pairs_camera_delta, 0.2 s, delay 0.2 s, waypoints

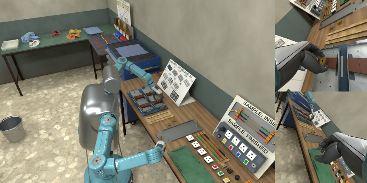R 137 367 1223, 15 65 74, 42 -72 55, 22, tips 15 29 124, 22 65 125, 4 65 125. L 180 71 1860, 4 81 58, -89 -23 39, 31, tips 16 -24 124, 24 -69 125, 6 -70 125. Base. Camera 1198, -4 -82 -57

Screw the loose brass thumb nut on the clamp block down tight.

R: position x=+0 y=+0 z=+0 rotation rx=-0.1 ry=-0.8 rz=-0.1 grip=+1 thumb thumb_x=+0 thumb_y=+0 thumb_z=+0 index index_x=+0 index_y=+0 index_z=+0 middle middle_x=+0 middle_y=+0 middle_z=+0 | L: position x=+1 y=+0 z=+0 rotation rx=-1.8 ry=-34.4 rz=-23.9 grip=+1 thumb thumb_x=+0 thumb_y=+1 thumb_z=+0 index index_x=+0 index_y=+0 index_z=+0 middle middle_x=+0 middle_y=-1 middle_z=+0 | base forward=+0 left=+0 turn_left=+0.0
